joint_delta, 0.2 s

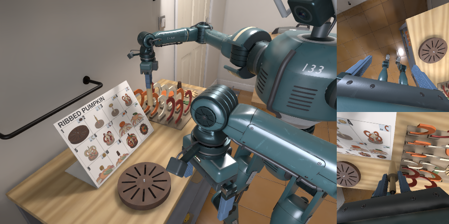R joints 90 102 -88 106 -89 92 -139, 306 -536 267, 0 0 -100, -60 -80 0, 27. L joints 91 29 -79 93 -89 102 -116, 477 109 327, 0 0 -100, 0 -100 0, 110. Torso joints 469. Base. Camera 686 334 719, -41 -73 -54, -87 49 -1

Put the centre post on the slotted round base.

R475433493544492468501474 B500500500
